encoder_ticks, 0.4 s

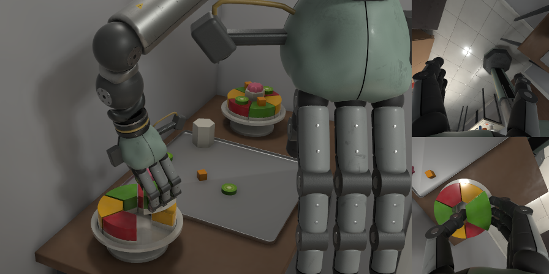R joints 88 14 -121 63 -75 18 15, 559 -190 144, -24 -12 -96, -55 83 3, 41, tips 0 -32 145, 23 24 147, 0 26 147, -23 23 147. L joints -11 137 23 117 -71 43 -131, 431 359 514, 0 0 -100, 0 -100 0, 126, tips 0 76 145, 23 -74 147, 0 -74 147, -23 -74 147. Torso joints 865. Base. Camera 542 699 741, -7 -88 -47, -100 6 4
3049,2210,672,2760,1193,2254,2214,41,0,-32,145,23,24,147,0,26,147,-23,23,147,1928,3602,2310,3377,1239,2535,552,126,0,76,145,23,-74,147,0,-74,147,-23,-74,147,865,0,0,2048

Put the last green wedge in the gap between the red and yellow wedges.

3051,2160,633,2714,1221,2298,2240,26,0,-29,145,23,22,147,0,25,146,-23,23,146,1931,3604,2311,3375,1237,2540,550,126,0,76,145,23,-74,147,0,-74,147,-23,-74,147,863,0,0,2048
